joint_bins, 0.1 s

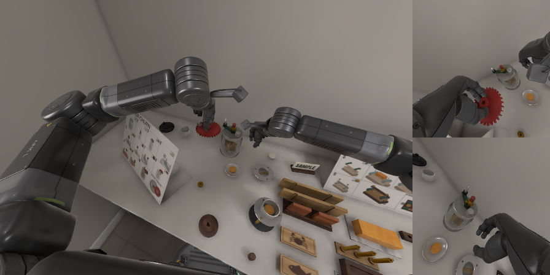R joints 84 45 -89 110 51 -72 67, 502 -149 201, 0 0 -100, 100 8 -1, 22, tips 15 28 124, 24 65 125, 6 66 125, -10 40 66, -21 39 59. L joints 89 28 -72 115 60 -99 76, 444 51 329, -1 0 -100, -100 6 1, 17, tips 14 -31 124, 24 -64 125, 6 -62 125, -10 -43 56, -22 -42 51. Torso joints 376. Base. Head 7 46. Camera 73 10 649, 69 9 -72, 12 -99 0

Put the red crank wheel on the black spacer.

125 128 126 127 125 130 129 60 128 128 128 128 128 128 128 128 128 128 128 128 128 128 128 120 120 122 115 116 135 129 6 128 128 128 128 128 128 128 128 128 128 128 128 128 128 128 134 128 128 128 128 128
